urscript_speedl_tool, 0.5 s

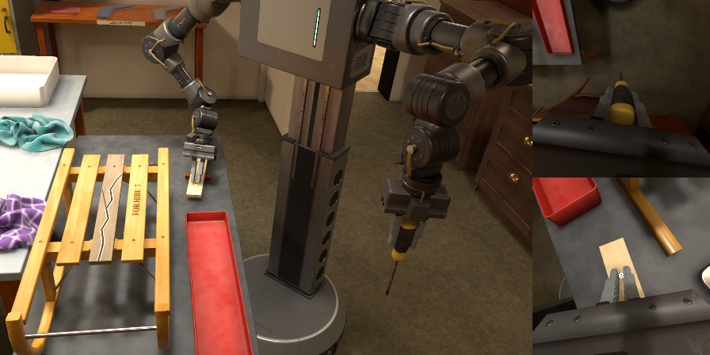R -160 979 1490, -7 82 -57, -99 0 13, 9. L 315 608 766, 0 100 0, 100 0 -7, 29. Base. Camera 1744, 5 54 84, 100 -8 0

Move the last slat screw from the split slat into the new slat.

speedl(in_tool([0.001, 0.000, -0.004, 0.00, 0.00, 0.00]), a=5) # right
rq_move(201) # right
speedl(in_tool([0.000, 0.000, 0.000, 0.00, 0.00, 0.00]), a=5) # left
rq_move(254) # left
set_base([0.000, 0.000, 0.000])
